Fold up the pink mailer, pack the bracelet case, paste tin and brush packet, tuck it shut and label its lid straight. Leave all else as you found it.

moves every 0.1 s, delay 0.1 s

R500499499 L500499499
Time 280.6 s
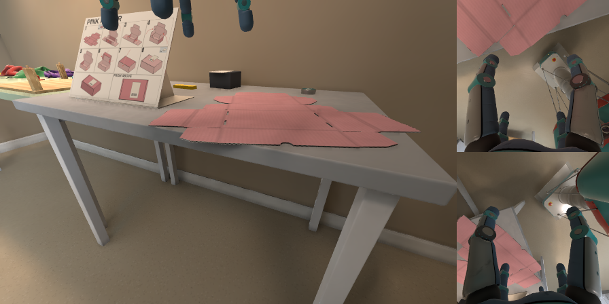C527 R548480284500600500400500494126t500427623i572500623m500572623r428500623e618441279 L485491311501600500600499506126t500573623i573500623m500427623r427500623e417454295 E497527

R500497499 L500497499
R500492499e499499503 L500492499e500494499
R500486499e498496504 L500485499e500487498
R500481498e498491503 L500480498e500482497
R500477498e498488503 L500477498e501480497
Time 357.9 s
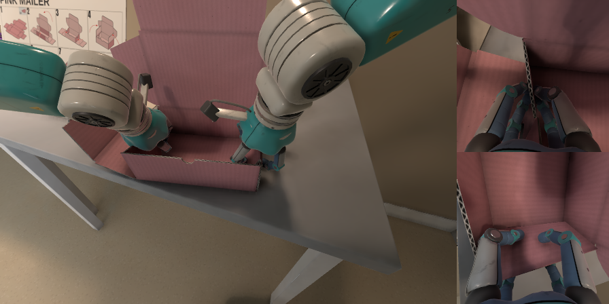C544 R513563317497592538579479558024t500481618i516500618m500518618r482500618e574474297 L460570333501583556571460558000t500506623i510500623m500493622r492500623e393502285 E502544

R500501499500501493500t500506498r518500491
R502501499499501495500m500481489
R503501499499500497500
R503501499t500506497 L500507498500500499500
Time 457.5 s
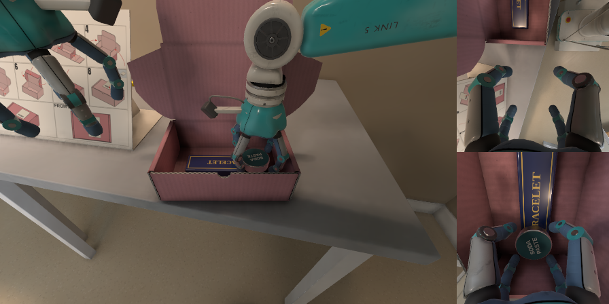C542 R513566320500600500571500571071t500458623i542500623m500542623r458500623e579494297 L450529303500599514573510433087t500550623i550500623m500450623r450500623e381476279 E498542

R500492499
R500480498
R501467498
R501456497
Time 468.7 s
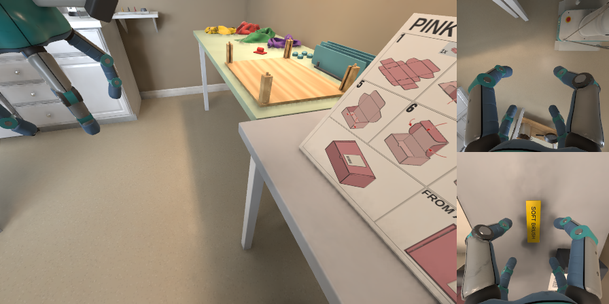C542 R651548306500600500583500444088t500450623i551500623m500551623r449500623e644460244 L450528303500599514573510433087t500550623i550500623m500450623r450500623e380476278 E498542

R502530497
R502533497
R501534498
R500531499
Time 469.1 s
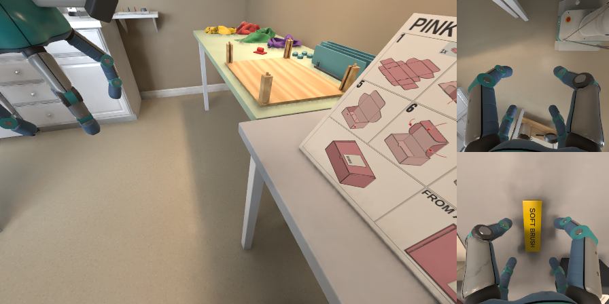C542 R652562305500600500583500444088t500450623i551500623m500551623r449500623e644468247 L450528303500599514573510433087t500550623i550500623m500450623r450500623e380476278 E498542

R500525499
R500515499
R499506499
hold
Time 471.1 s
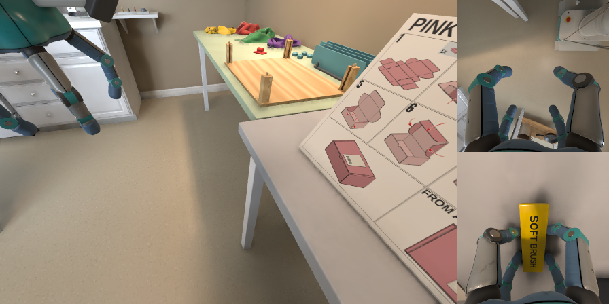C542 R652572305500600500583500444054t500469623i535500624m500536623r467500623e643473249 L450528303500599514573510433087t500550623i550500623m500450623r450500623e380476278 E498542

Rt500502499i498500499m500499499r502500499
Rt500505498i492500498m500494498r506500498
Rt500509498i487500497m500489497r510500497
hold
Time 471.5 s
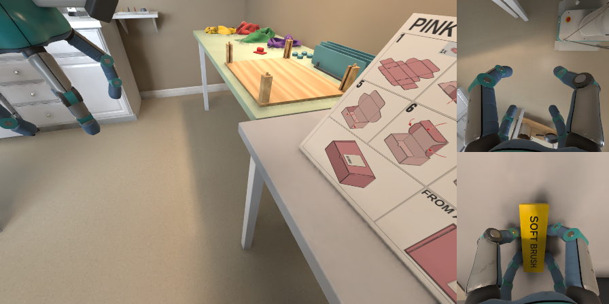C542 R652572305500600500583500444051t500469623i534500623m500534623r469500623e643473249 L450528303500599514573510433087t500550623i550500623m500450623r450500623e380476278 E498542

Ri489500497
Rm500491498
hold
hold
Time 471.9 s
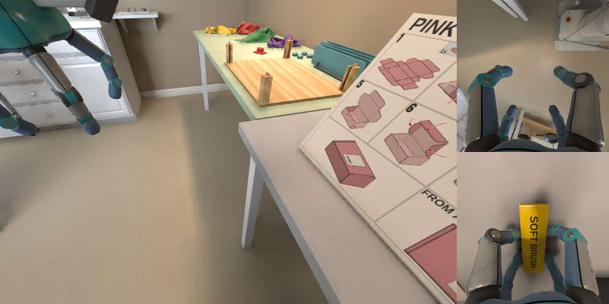C542 R652572305500600500583500444050t500470623i533500623m500533623r470500623e643473249 L450528303500599514573510433087t500550623i550500623m500450623r450500623e380476278 E498542

hold
hold
hold
R500484500
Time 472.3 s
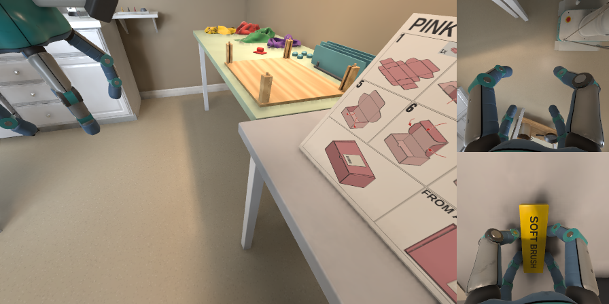C542 R652572305500600500583500444050t500470623i533500623m500533623r470500623e643473249 L450528303500599514573510433087t500550623i550500623m500450623r450500623e380476278 E498542

R500468500
R500455501
R499448501
R499445501
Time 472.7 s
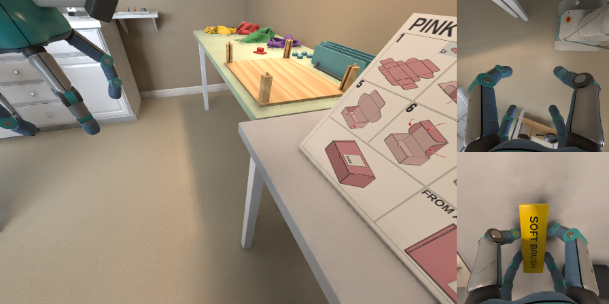C542 R652558306500600500583500444050t500470623i533500623m500533623r470500623e644463245 L450528303500599514573510433087t500550623i550500623m500450623r450500623e380476278 E498542

R498445501
R496446501500499500500
R493446501500497500500
R488448502500496500500
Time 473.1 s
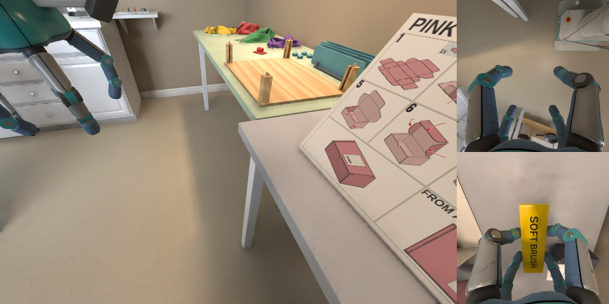C542 R650535306500600500583500445050t500470623i533500623m500533623r470500623e644453239 L450528303500599514573510433087t500550623i550500623m500450623r450500623e380476278 E498542

R482449503500495500500
R476451504500494500500
R471453505500492500500
R468454505500491500500
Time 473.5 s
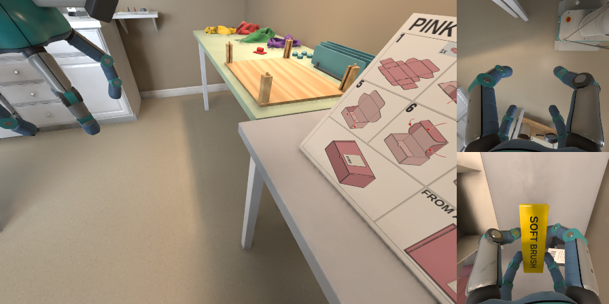C542 R641513308500600501588500452050t500470623i533500623m500533623r470500623e643448236 L450528303500599514573510433087t500550623i550500623m500450623r450500623e380476278 E498542

R465456505500490500500
R462461504500489500500
R459466503500487500500
R455471502500486500500e496497516
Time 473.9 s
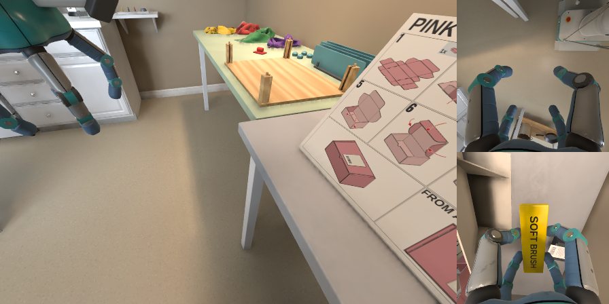C542 R625496310500600501594500467050t500470623i533500623m500533623r470500623e642447241 L450528303500599514573510433087t500550623i550500623m500450623r450500623e380476278 E498542

R452477501501485500500i490499497m501491498r509499497
R450483500502484500500
R449489499502484500500i490499497m501491498r509499497
R448494498502483500500i489499497m501491498r509499497
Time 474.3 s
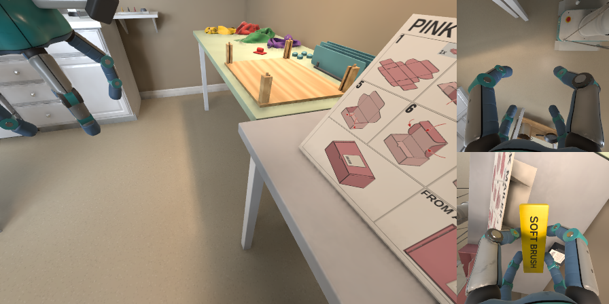C542 R605487311500600503599500489050t500470623i533500623m500533623r470500623e640447250 L450529303500599514573510433087t500550623i550500623m500450623r450500623e380477278 E498542

R447498498502483500500i489499497m501491498r509499497
R447499497502482500500i489499497m501491498r509499497
R447500497502482499500i489499497m501491498r509499497
R447501497502482499500i489499498m501491498r509499498
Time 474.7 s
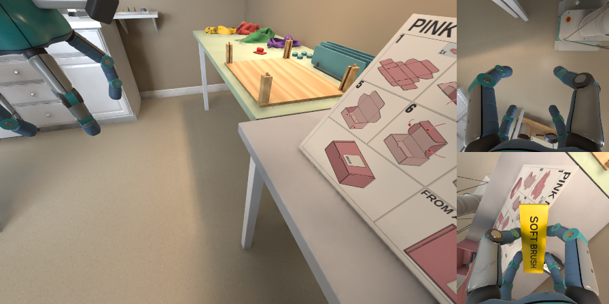C542 R581487311500600506599499516050t500470623i533500623m500533623r470500623e634449264 L450529303500599514573510433087t500550623i550500623m500450623r450500623e380477278 E498542

R447501497502483499500i489499498m501491498r509499498
R447500497503483499500i489499497m501491498r509499498e472501536
R447500497503483499500i489499497m501491498r509499497e468499535
R447501497502482499500i489499497m501491498r509499497e465500534
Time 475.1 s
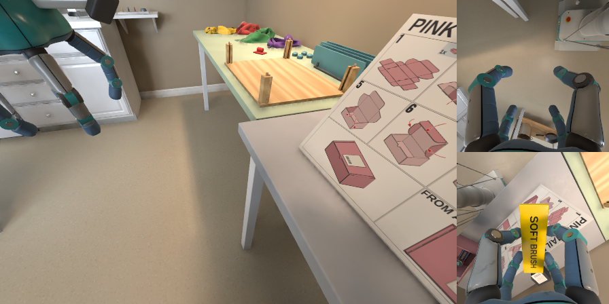C542 R558488310500600509591496540050t500470623i533500623m500533623r470500623e621450280 L450529303500599514573510433087t500550623i550500623m500450623r450500623e380477278 E498542

R448501497502482499500i489498497m501491498r509499497
R448501497502483499500i489498497m501491498r509498497
R449500497502483498500i489498497m501491498r509498498
R455500497502485498500i489498497m501491498r509498498
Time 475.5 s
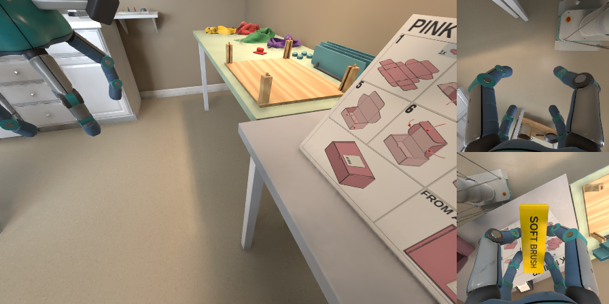C542 R535489309500599512578493563050t500470623i533500623m500533623r470500623e603450293 L450529303500599514573510433087t500550623i550500623m500450623r450500623e380477278 E498542

R464500498502489499500i489498497m501491498r509498498
R481499499501494500500i489498497m501491498r509498497 L500498499
R495499499i489498497m501491498r509498497
Ri489498497m501491498r509498497
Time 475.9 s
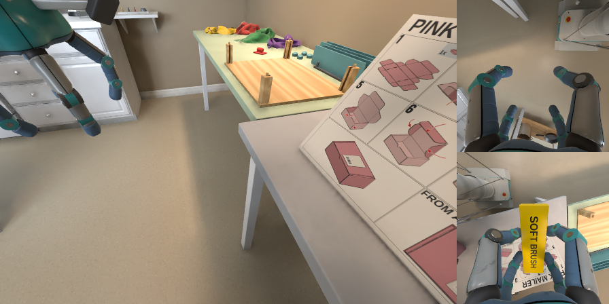C542 R523489309500599514568490573050t500470623i533500623m500533623r470500623e594450297 L450529303500599514573510433087t500550623i550500623m500450623r450500623e380477278 E498542

Ri489498497m501491498r509498497
Ri489498497m501491498r509498498 L500499499 B499501499
Ri489498497m501491498r509498498 B492501492
Ri489498497m501491498r509498498 B478501479
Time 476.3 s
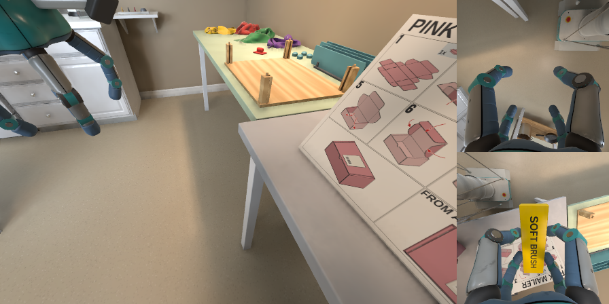C542 R523489309499599514568490573050t500470623i533500623m500533623r470500623e595450294 L450529303500599514573510433087t500550623i550500623m500450623r450500623e381477278 E498542

R502497495i489498497m501492498r509498497 L502497496 B463500470
Ri489498497m501492498r509498497 B452499464
Ri489498497m501492498r509498497 L500498497 B446499451
Ri489498497m501492498r509498497 B445498444
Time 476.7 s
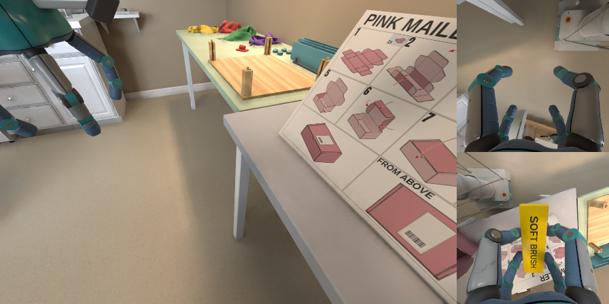C542 R523489309499599514568490573050t500470623i533500623m500533623r470500623e595450292 L450528303500599514573510433087t500550623i550500623m500450623r450500623e381477278 E498542

R501500501i489498497m501492498r509498498 L501500502 B449497443
Ri489498497m501492498r508498498 B457496446
Ri489498497m501492498r508498498 B470495454
Ri489498497m501492498r509498497 B485494464
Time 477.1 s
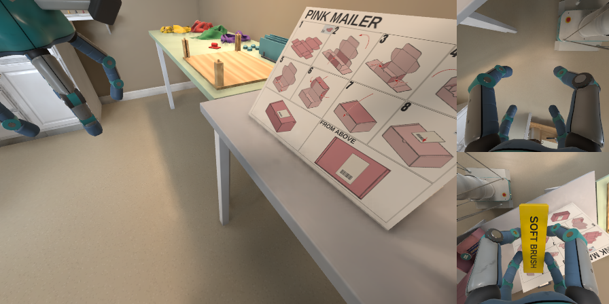C542 R523489309499599514568490573050t500470623i533500623m500533623r470500623e595450295 L450529303500599514573510433087t500550623i550500623m500450623r450500623e381477280 E498542

Ri489498497m501492498r509498497 B490494476
R500500503i489498497m501492498r509498497 B483495489
R497497496i489498497m501492499r508498498 L497498496 B470495490
Ri489498497m501492498r508498498 B458497482
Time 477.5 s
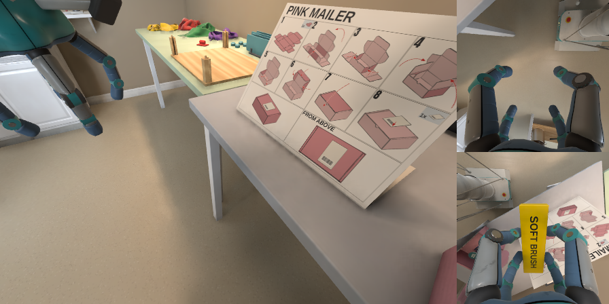C542 R523490309499599513568491573050t500470623i533500623m500533623r470500623e594450292 L450529303500599513573509433087t500550623i550500623m500450623r450500623e381476274 E498542

R501497494501499500500i489498497m501492498r508498498 L501496494 B449498479
R501499500i489498497m501492498r508498498 B443499479
R500500502500500500500i489498497m501492498r508498498 B441500479
Ri489498497m501492498r509498498 B441501480
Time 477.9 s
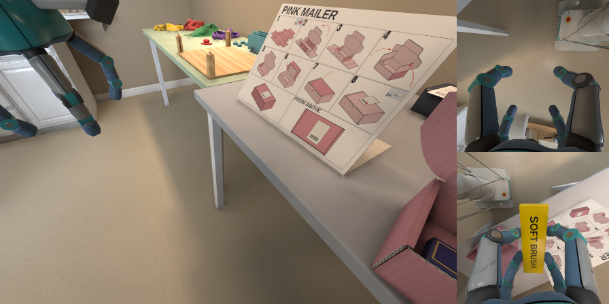C542 R523489309500599514567490573050t500470623i533500623m500533623r470500623e594450293 L450529303500599514573510433087t500550623i550500623m500450623r450500623e380477275 E498542

R501498497i489498497m501492498r509498498 B445501482
R499498498i489498497m501492498r509498497 B452502484
Ri489498497m501492498r508498497 B462502484
Ri489498497m501492498r508498497 B475502487
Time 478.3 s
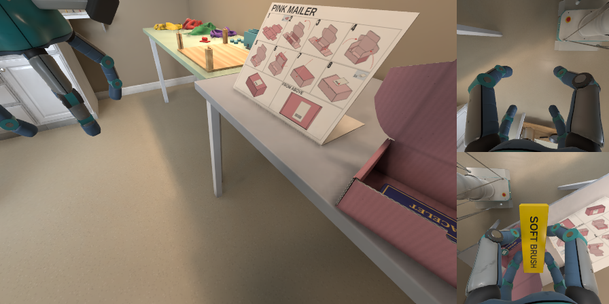C542 R523489309499599514568490573050t500470623i533500623m500533623r470500623e594450296 L450528303500599514573510433087t500550623i550500623m500450623r450500623e380477278 E498542

Ri489498497m501492498r508498498 B489502488
Ri489498497m501492498r508498498 B497502487
Ri489498497m502492498r508498498 B500502482
Ri489498497m502492498r508498498 B501501474
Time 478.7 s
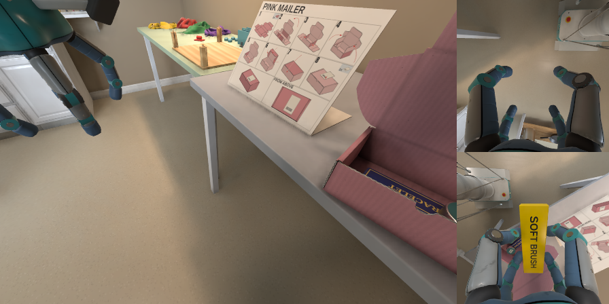C542 R523489309499599514568490573050t500470623i533500623m500533623r470500623e595450295 L450529303500599514573510433087t500550623i550500623m500450623r450500623e381477279 E498542

R501498497i489498497m502492498r508498498 B501500465
Ri489498497m502492498r508498498 L501498499 B500499456
Ri489498497m502492498r508498498 L501499501 B500498447
R501499500i489498497m502492498r508498498 B500496438
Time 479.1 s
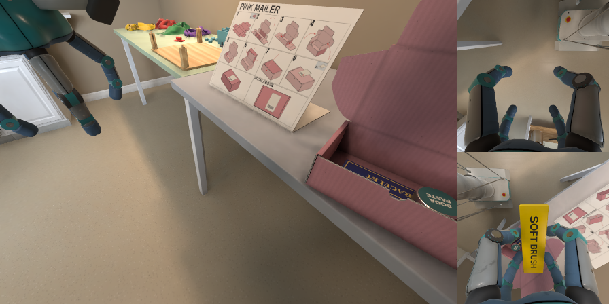C542 R523489309499599514568490573050t500470623i533500623m500533623r470500623e596450295 L450529303500599514573510433087t500550623i550500623m500450623r450500623e382477281 E498542

Ri489498497m502492498r508498498 B501494432
Ri489498497m502492498r508498498 B500492429
R501499500i489498497m502492498r508498498 L501499500 B500490426
Ri489498497m502492498r508498498 B501487422
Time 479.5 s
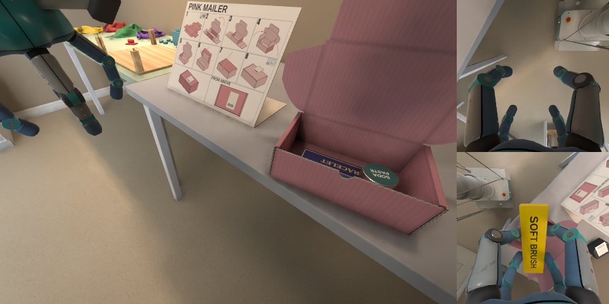C542 R523489309499599514568490573050t500470623i533500623m500533623r470500623e597450294 L450529303500599514573510433087t500550623i550500623m500450623r450500623e382477282 E498542

Ri489498497m502492498r508498498 B501485422
Ri489498497m502492498r508498498 B500482428
Ri489498497m502492498r508498498 B500480429
Ri489498497m502492498r508498498 B501477433
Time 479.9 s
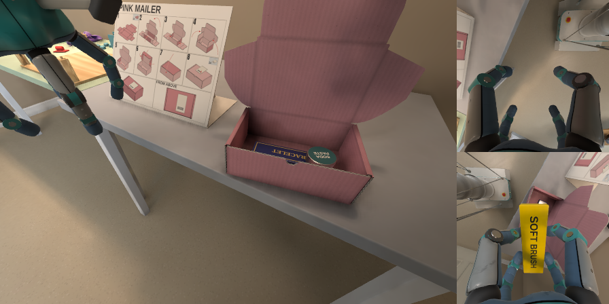C542 R524489309499599514568490573050t500470623i533500623m500533623r470500623e597450294 L450529303500599514573510433087t500550623i550500623m500450623r450500623e382477283 E498542

Ri489498497m502492498r508498498 B500474441
Ri489498497m502492498r508498498 B499472448
Ri489498497m502492498r508498498 B499470453
Ri489498497m502492498r508498498 B498468461
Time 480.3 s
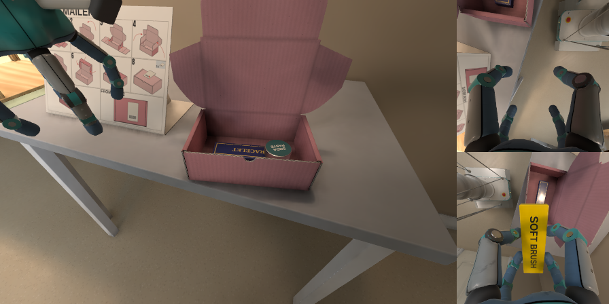C542 R524489309499599514568490573050t500470623i533500623m500533623r470500623e596450295 L450529303500599514573510433087t500550623i550500623m500450623r450500623e382477282 E498542

Ri489498497m502492498r508498498 B498466473
Ri489498497m502492498r508498498 B497465477
Ri489498497m502492498r508498498 B497464488
R499498499i489498497m502492498r508498498 L499499498
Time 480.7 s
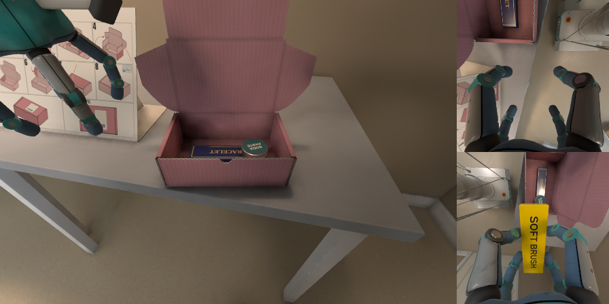C542 R524489309499599514568490573050t500470623i533500623m500533623r470500623e594450296 L450529303500599514573510433087t500550623i550500623m500450623r450500623e381477279 E498542

Ri489498497m502492498r508498498
Ri489498497m502492498r508498498
Ri489498497m502492498r508497498
Ri489497497m502492498r508497498
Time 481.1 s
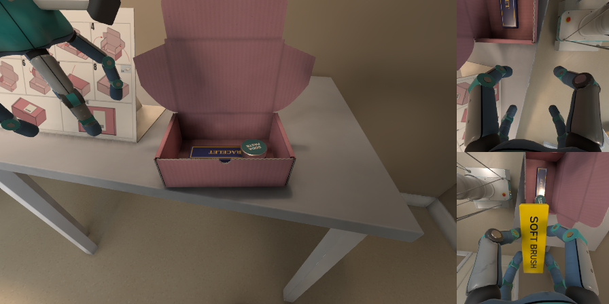C542 R523489309499599514568490573050t500470623i533500623m500533623r470500623e594450297 L450529303500599514573510433087t500550623i550500623m500450623r450500623e380477279 E498542

R500499499i489497497m502492498r508497498
Ri489497497m502492498r508497498
Ri489497497m502492498r508497498
Ri489497497m502492498r508497498
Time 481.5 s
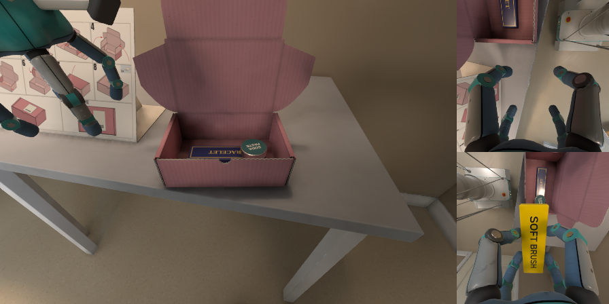C542 R523489309499599514568490573050t500470623i533500623m500533623r470500623e594450296 L450529303500599514573510433087t500550623i550500623m500450623r450500623e380477279 E498542

Ri489497497m502493498r508497498
R496504501i489497497m502493498r508497498 B500500500
R488514504499500500500i489497497m502493499r508497498
R477526509497501500500i489497497m502492499r508497498
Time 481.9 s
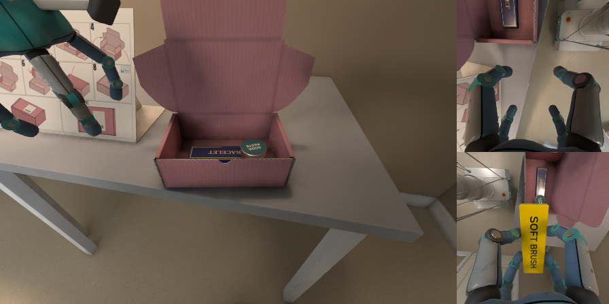C542 R522491309499599514568490573050t500470623i533500623m500533623r470500623e592452297 L450529303499599514573510433087t500550623i550500623m500450623r450500623e380477280 E498542

R473534509496502500500i489497497m502492499r508497498 L502499500500501500500
R471539508497501500500i489497497m502492498r508497498
R466542511497501500500i489497497m502492498r508497498 L500498499500500500500
R463544514496501500500i489497497m502492498r508497498 L499499500500499500500
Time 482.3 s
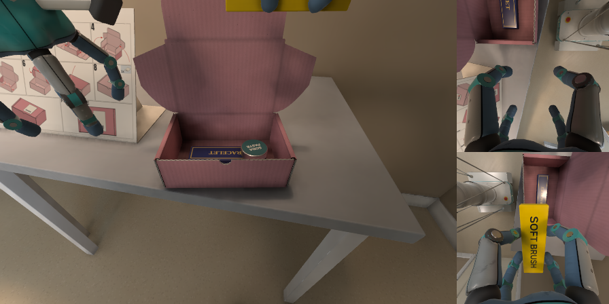C542 R510507314500600509569494572050t500470623i533500623m500533623r470500623e579462302 L451529303500599514573510432087t500550623i550500623m500450623r450500623e381477279 E498542

R463544514496501501500i489497497m502493498r508497498
R466543512496500501500i489497497m502493498r508497498 L500499498
R468544512497500500500i489497497m502493498r508497498
R473547514498501500500i489497497m502492498r508497498 L499499499
